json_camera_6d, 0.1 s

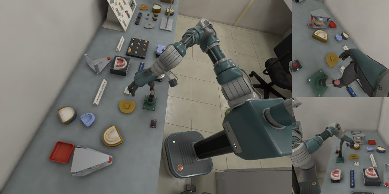R -19 -27 670, -10 50 86, -96 16 -21, 80, tips 10 -3 123, 24 92 126, 6 93 125, -10 40 66, -21 39 59. Base. Camera 693, 10 -49 -87
{"arm": {"position": [-0.019, -0.027, 0.670], "rotation": [0.246, 0.851, -0.463, -0.964, 0.164, -0.209], "gripper": 0.080, "thumb": [0.010, -0.003, 0.123], "index": [0.024, 0.092, 0.126], "middle": [0.006, 0.093, 0.125], "ring": [-0.010, 0.040, 0.066], "little": [-0.021, 0.039, 0.059]}, "base": [0.000, 0.000, 0.000]}

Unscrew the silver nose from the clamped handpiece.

{"arm": {"position": [-0.028, -0.014, 0.660], "rotation": [0.242, 0.852, -0.464, -0.965, 0.160, -0.209], "gripper": 0.074, "thumb": [0.017, 0.003, 0.124], "index": [0.023, 0.092, 0.126], "middle": [0.006, 0.093, 0.125], "ring": [-0.010, 0.040, 0.066], "little": [-0.021, 0.040, 0.059]}, "base": [0.000, 0.000, 0.002]}
